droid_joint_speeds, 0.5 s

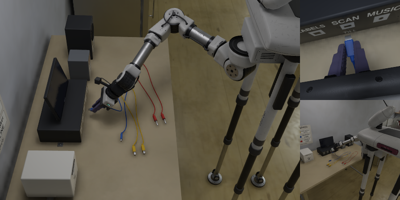R joints 47 101 -110 107 -127 52 79, 859 23 57, 63 0 -77, 0 -100 0, 15. Torso joints 668. Base. Camera 689 1177 1304, -5 -70 -72, -100 2 4

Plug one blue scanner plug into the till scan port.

[-0.03, -0.01, 0.00, -0.09, 0.05, -0.02, -0.05, 1.00, 0.000, 0.000, 0.000, 0.000]
